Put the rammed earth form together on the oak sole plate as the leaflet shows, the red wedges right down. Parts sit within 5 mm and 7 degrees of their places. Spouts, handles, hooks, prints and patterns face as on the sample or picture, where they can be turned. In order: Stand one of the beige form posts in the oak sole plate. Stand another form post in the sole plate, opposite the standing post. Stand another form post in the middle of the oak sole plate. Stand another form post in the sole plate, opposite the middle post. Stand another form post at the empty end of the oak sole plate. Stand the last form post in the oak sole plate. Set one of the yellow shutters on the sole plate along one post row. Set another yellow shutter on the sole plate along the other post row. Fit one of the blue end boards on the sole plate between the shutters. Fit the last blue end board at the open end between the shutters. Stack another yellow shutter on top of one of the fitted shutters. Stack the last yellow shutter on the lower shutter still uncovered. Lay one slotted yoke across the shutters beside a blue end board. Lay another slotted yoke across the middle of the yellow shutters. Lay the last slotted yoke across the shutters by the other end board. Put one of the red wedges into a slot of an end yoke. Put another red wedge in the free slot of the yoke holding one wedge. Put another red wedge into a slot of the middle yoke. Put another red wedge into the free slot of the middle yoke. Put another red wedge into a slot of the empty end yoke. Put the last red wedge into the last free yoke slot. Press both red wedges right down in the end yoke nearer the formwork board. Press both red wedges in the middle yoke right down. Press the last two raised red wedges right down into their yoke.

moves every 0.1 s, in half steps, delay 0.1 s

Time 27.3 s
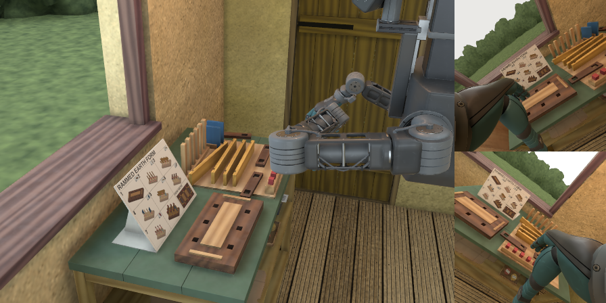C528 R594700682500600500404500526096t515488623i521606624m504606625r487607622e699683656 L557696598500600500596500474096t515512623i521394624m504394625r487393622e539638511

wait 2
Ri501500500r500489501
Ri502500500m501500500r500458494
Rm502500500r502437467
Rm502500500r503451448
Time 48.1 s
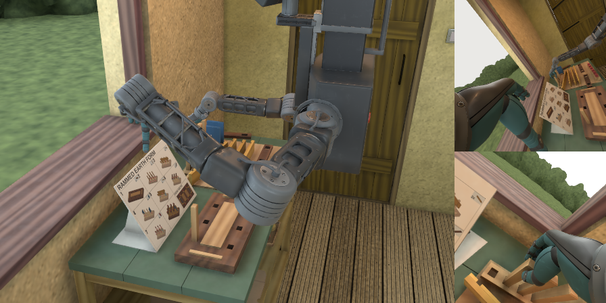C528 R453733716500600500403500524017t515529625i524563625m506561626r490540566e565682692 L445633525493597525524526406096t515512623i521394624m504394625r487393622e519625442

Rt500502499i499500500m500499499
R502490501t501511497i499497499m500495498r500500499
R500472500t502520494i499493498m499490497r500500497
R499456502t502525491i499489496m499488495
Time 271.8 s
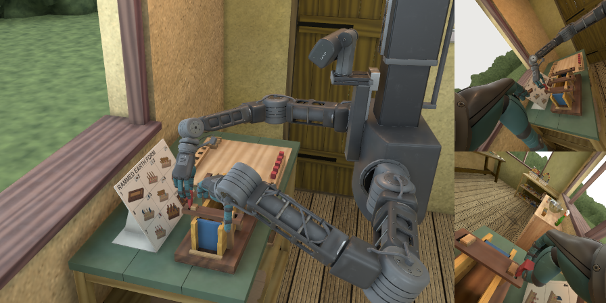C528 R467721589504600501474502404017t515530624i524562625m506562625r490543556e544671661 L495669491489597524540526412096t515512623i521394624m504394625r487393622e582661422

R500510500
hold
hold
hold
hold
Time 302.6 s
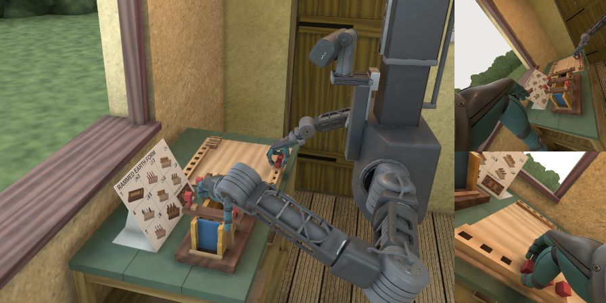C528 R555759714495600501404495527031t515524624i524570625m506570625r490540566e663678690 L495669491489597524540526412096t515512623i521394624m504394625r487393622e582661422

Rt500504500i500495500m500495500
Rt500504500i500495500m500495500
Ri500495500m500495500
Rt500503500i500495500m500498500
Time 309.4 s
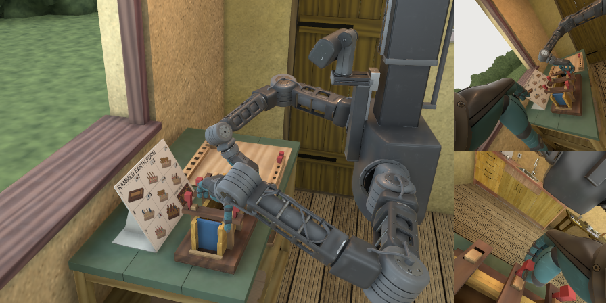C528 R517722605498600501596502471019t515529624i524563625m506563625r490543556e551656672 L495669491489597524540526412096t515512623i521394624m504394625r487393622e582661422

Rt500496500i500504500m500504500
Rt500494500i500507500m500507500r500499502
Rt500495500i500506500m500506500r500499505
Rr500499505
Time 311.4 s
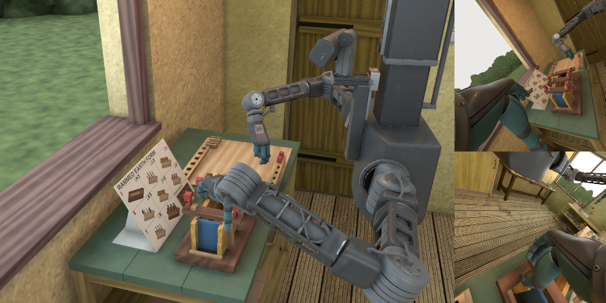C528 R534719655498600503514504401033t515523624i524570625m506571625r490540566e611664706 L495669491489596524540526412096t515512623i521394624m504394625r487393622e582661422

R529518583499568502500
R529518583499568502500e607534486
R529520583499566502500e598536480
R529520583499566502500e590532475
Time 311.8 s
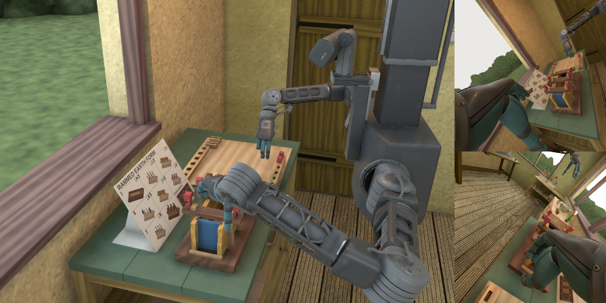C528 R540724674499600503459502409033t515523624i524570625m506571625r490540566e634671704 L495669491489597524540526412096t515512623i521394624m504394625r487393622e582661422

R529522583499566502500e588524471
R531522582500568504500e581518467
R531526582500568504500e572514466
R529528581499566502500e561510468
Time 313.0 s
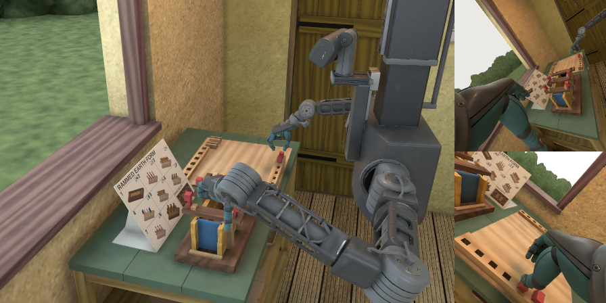C528 R557746722497600500402497520033t515523624i524571625m506571625r490540566e664676689 L495669491489597524540526412096t515512623i521394624m504394625r487393622e582661422

R510544528502514501500
R504528512
R501514506
hold
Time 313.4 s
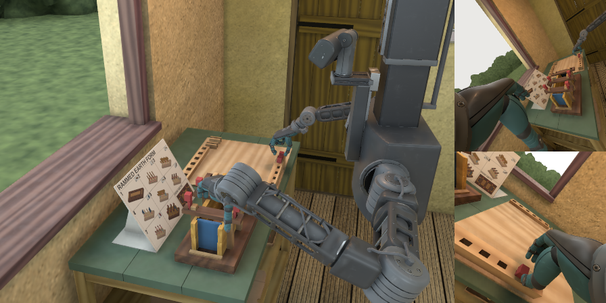C528 R558753726496600501403496526033t515523624i524571625m506571625r490540566e663677690 L495669491489597524540526412096t515512623i521394624m504394625r487393622e582661422

hold
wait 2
R498516499
R498532499
R498534499
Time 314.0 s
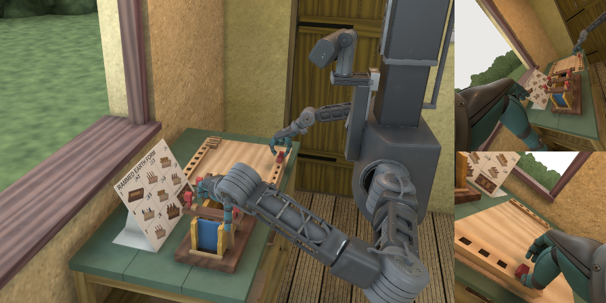C528 R558755726496600501403496526033t515523624i524571625m506571625r490540566e662677691 L495669491489597524540526412096t515512623i521394624m504394625r487393622e582661422

R500526500
R500516500
hold
R500500500
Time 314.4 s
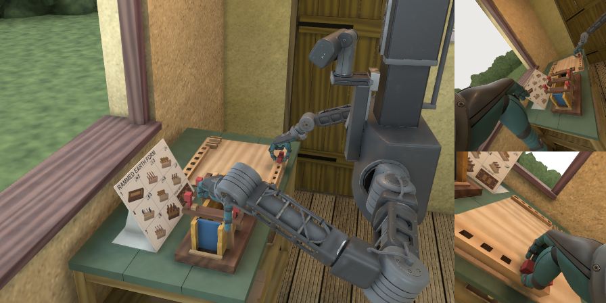C528 R558760726496600501403496526033t515523624i524571625m506571625r490540566e661677691 L495669491489597524540526412096t515512623i521394624m504394625r487393622e582661422

hold
Rt500504500i500496500m500495500
hold
Ri500496500m500495500
Rt500503500i500496500m500495500
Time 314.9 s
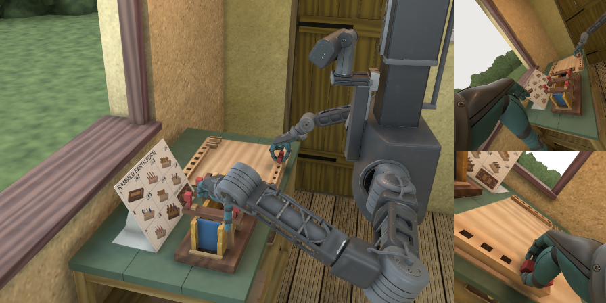C528 R558759726496600501403496526025t515526624i524567625m506566625r490540566e661677691 L495669491489597524540526412096t515512623i521394624m504394625r487393622e582661422

Rt500503500i500496500m500495500
Rt500503500i500496500m500495500
Rt500503500i500496500m500500499
Rt500501500i499500500m500498499
Rt501508498i499497499m500495498r500500499
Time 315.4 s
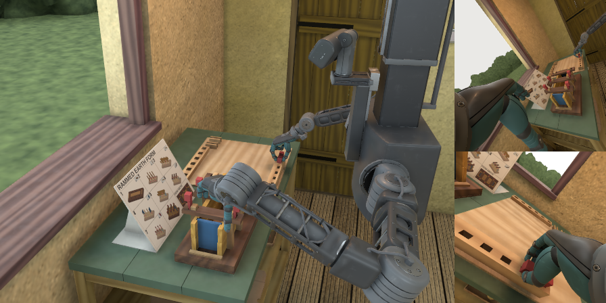C528 R558759726496600501403496526019t515529624i523563625m506563625r490540566e661677691 L495669491489597524540526412096t515512623i521394624m504394625r487393622e582661422

Rt501514496i499494498m500491497r500500497
Rt501516495i499492497m500491496
Rm499490496r500500497
Ri499492498r500500497
hold
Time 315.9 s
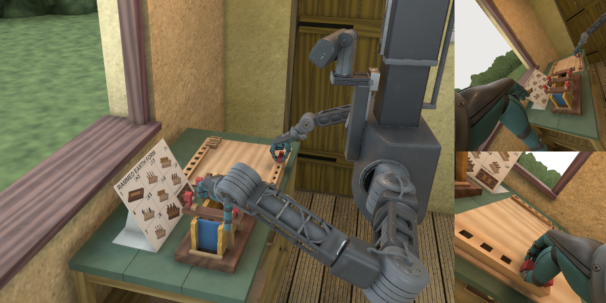C528 R558759726496600501403496526017t515530624i523562625m506562625r490540562e661677691 L495669491489597524540526412096t515512623i521394624m504394625r487393622e582661422

R501496498r500500497
R503478499e510504492
R503458499m500491497r500501497
R501444498
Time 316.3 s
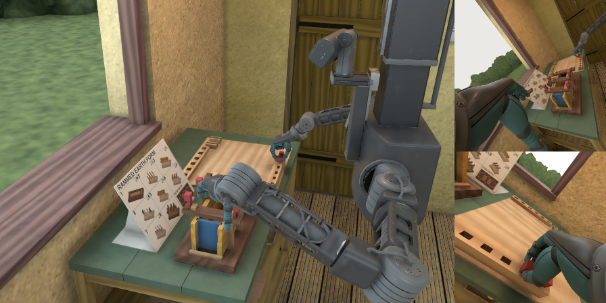C528 R558756726496600501403496526017t515530624i524562625m506562625r490541559e663677690 L494669491489597524540526412096t515512623i521394624m504394625r487393622e582661422

R497438493500502500500
R479430477r500501499e508494495
R459424460e498494503
R443428444e481496514
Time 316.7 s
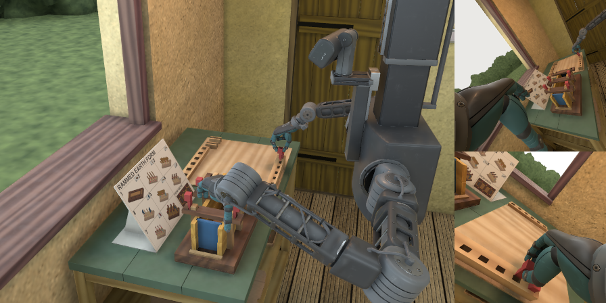C528 R555743723496600501404496527017t515530624i524562625m506562626r490542557e664675689 L495669491489597524540526412096t515512623i521394624m504394625r487393622e582661422

R435438434e469494523
R428448427498500499500e457496529
R426454423
R424460422
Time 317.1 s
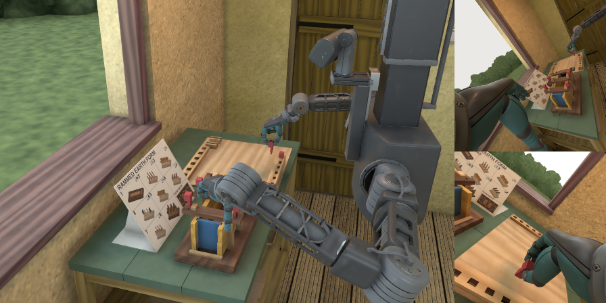C528 R540729706497600501404497527017t515530624i524562625m506562626r490542556e656674695 L495669491489597524540526412096t515512623i521394624m504394625r487393622e582661422

R424464422499500497500
R424468422
R422470421
R422474418
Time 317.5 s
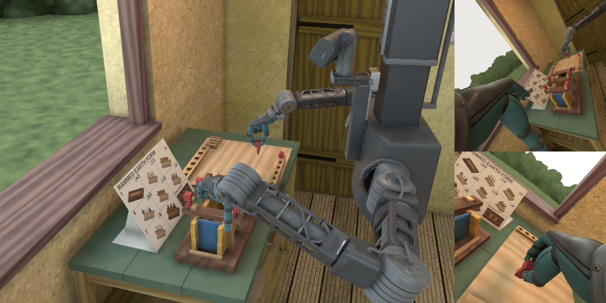C528 R526723692498600501404498527017t515530624i524562625m506562626r490542556e638670703 L495669491489597524540526412096t515512623i521394624m504394625r487393622e582661422

R422476418498500499500
R422478418
R422478418
R422482418500502500500
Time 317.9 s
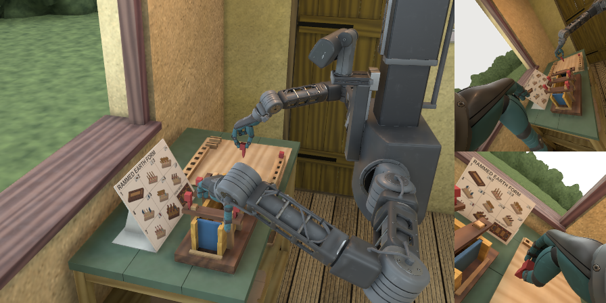C528 R510717675499600500404499527017t515530624i524562625m506562626r490542556e615664706 L495669491489597524540526412096t515512623i521394624m504394625r487393622e582661422

R422484418e383470486
R422486418498500499500e382468476
R423488420e389468469
R429496426
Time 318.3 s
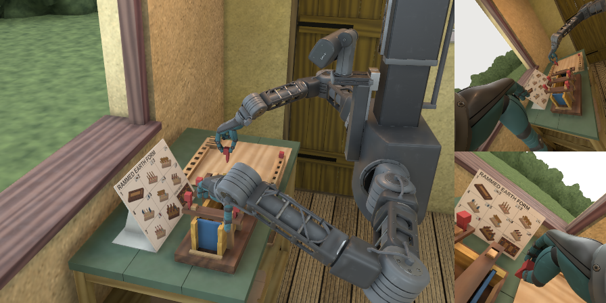C528 R492714655500600500404500528017t515530624i524562625m506562626r490542556e591658701 L495669491489597524540526412096t515512623i521394624m504394625r487393622e582661422

R438500434500500500500
R455506452
R472510470
R487506487
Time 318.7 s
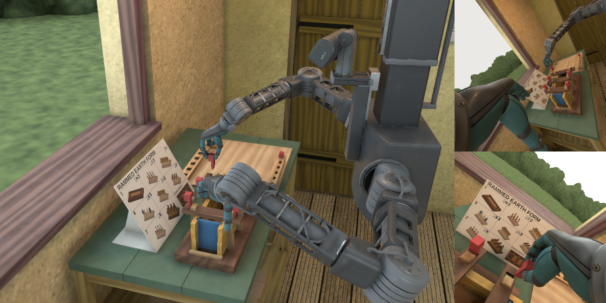C528 R482715644501600500404500528017t515530624i524562625m506562626r490542556e577656695 L494669491489597524540526412096t515512623i521394624m504394625r487393622e582661422

hold
hold
hold
hold
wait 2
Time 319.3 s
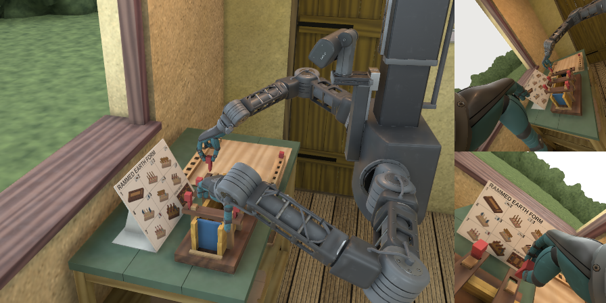C528 R481715644500600500404500528017t515530624i524562625m506562626r490542556e576656695 L495669491489597524540526412096t515512623i521394624m504394625r487393622e582661422

R501514498500502496500
R502526497503504492500
R503530495
R504524498502500497500
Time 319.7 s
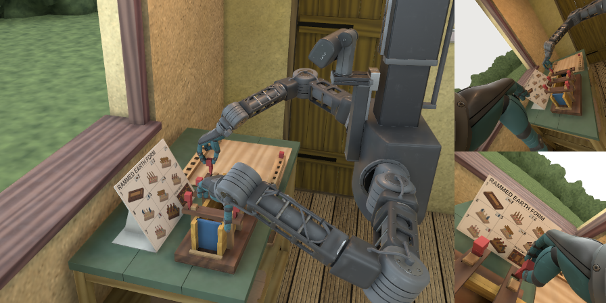C528 R482720643504600501405503530017t515530624i524562625m506562626r490542556e574657694 L495669491489597524540526412096t515512623i521394624m504394625r487393622e582661422

R504520500
R500516500
hold
R500502500
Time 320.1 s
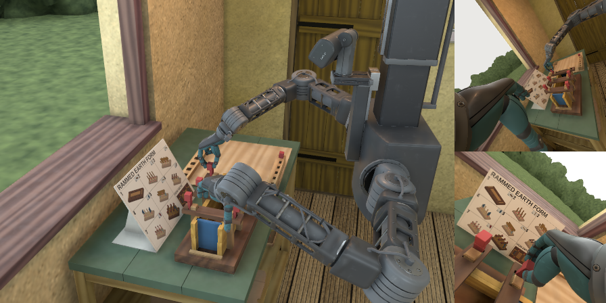C528 R482723643505600502404504529017t515530624i524562625m506562626r490542556e574658693 L495669491489597524540526412096t515512623i521394624m504394625r487393622e582661422

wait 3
Rt501508498i500496499m500495498
Rt499500500i500499500m500499500
Rt500498500i500502500m500502500
Rt500496500i500504500m500504500
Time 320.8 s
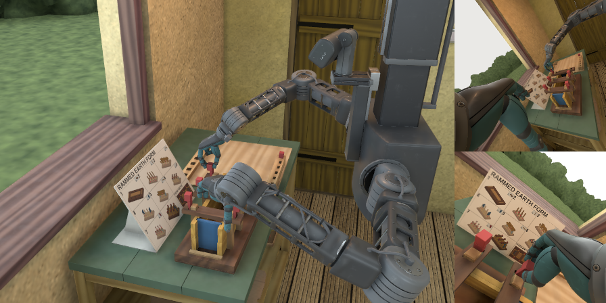C528 R482723643505600502404504529021t515527624i524563625m507564626r490542556e574658694 L495669491489597524540526412096t515512623i521394624m504394625r487393622e582661422

Rt500494500i500509500m500509500r500499502
Ri500507500m500508500r500499505
Rt500498500m500504499r500498506
Rr500499506
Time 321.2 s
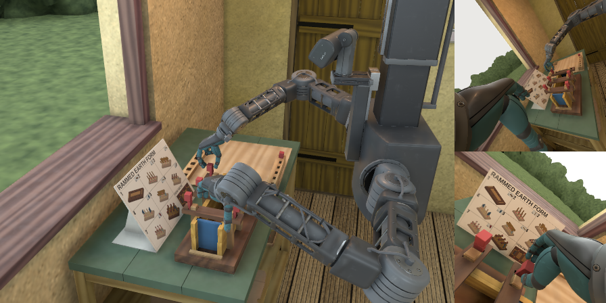C528 R482723643505600502404504529033t515523624i524571625m507571625r490541561e574658694 L495669491489597524540526412096t515512623i521394624m504394625r487393622e582661422

R500488500r500499504
R500466500r500500503e503482499
R508448510
R525446528
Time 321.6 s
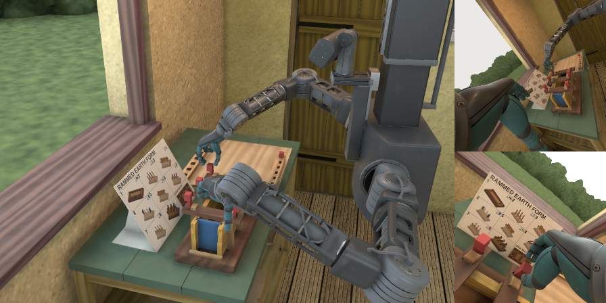C528 R483716644504600502404504529033t515523624i524571625m507571625r490540566e575656694 L494669491489597524540526412096t515512623i521394624m504394625r487393622e582661422

R543456552
R560474572499500502500
R571490582
R574502584501500503500
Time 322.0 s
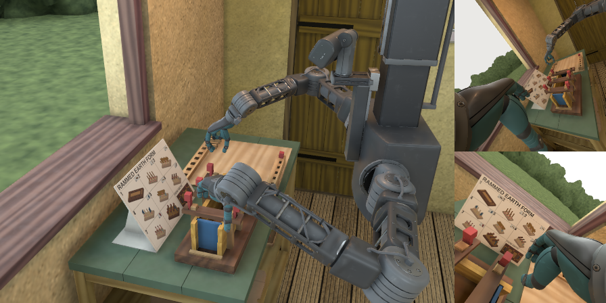C528 R494710658503600501404503529033t515523624i524571625m507571625r490540566e592658702 L495669491489596524540526412096t515512623i521394624m504394625r487393622e582661422

R572508584
R572514584
R572518584499498502500
R570522583
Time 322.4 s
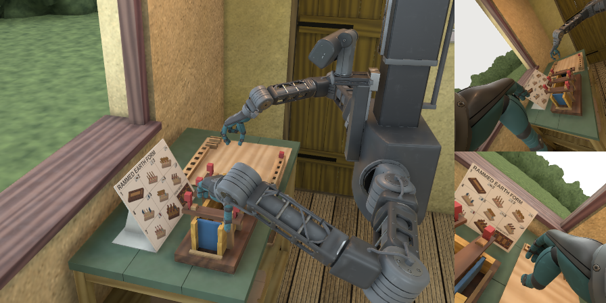C528 R509713675502600501404501529033t515523624i524571625m507571625r490540566e616664706 L495669491489596524540526412096t515512623i521394624m504394625r487393622e582661422

R570524583
R571526582502500501500e599534483
R571528582501500503500
R569530581
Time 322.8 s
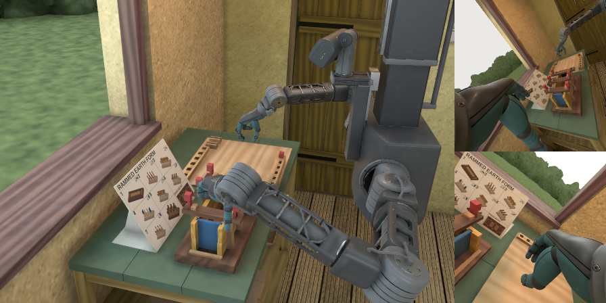C528 R523718693500600501404500528033t515523624i524571625m507571625r490540566e637671703 L495669491489597524540526412096t515512623i521394624m504394625r487393622e582661422

R568534582501500503500
R568536582e573518468
R570538579e564522467
R567540577499498502500
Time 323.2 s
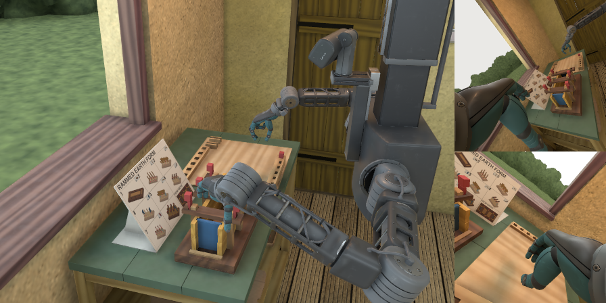C528 R539726712498600501404498528033t515523624i524571625m507571625r490540566e653675696 L495669491489597524540526412096t515512623i521394624m504394625r487393622e582661422

R565544576
R565550576502500501500
R564554575502500501500e531514477
R561560571501500503500
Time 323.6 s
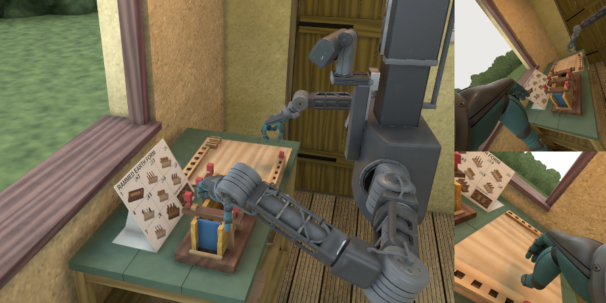C528 R551736726497600501404497527033t515523624i524571625m507571625r490540566e661677691 L495669491489597524540526412096t515512623i521394624m504394625r487393622e582661422

R552564562
R544566550
R529556536
R516544520e496516500
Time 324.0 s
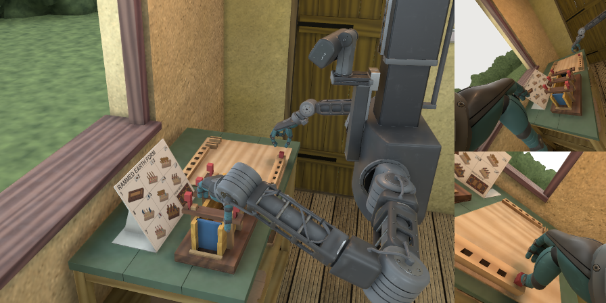C528 R560749737496600500404496527033t515523624i524571625m507571625r490540566e662680690 L495669491489597524540526412096t515512623i521394624m504394625r487393622e582661422

R506526509
R502512501
hold
R500500500
